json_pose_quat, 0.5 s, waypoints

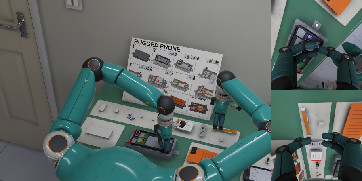R 554 -246 76, -1 1 -100, -100 -3 1, 25, tips 0 -21 130, 12 20 131, -12 21 131. L 379 -62 48, 3 0 -100, -86 -50 -2, 3, tips 0 12 130, 12 -11 131, -12 -5 130. Base. Camera -754 -376 1331, 72 27 -64, 34 -94 -2
{"right": {"position": [0.554, -0.246, 0.076], "rotation": [0.000, -0.718, 0.696, 0.004], "gripper": 0.025, "thumb": [0.000, -0.021, 0.130], "index": [0.012, 0.020, 0.131], "middle": [-0.012, 0.021, 0.131]}, "left": {"position": [0.379, -0.062, 0.048], "rotation": [0.007, -0.866, 0.499, -0.013], "gripper": 0.003, "thumb": [0.000, 0.012, 0.130], "index": [0.012, -0.011, 0.131], "middle": [-0.012, -0.005, 0.130]}, "base": [0.000, 0.000, 0.000]}

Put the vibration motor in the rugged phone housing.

{"right": {"position": [0.554, -0.247, 0.076], "thumb": [0.000, -0.022, 0.130]}, "left": {"position": [0.377, -0.063, 0.040], "rotation": [0.004, -0.866, 0.499, -0.039], "gripper": 0.000, "thumb": [0.000, 0.009, 0.129], "index": [0.012, -0.007, 0.129]}}
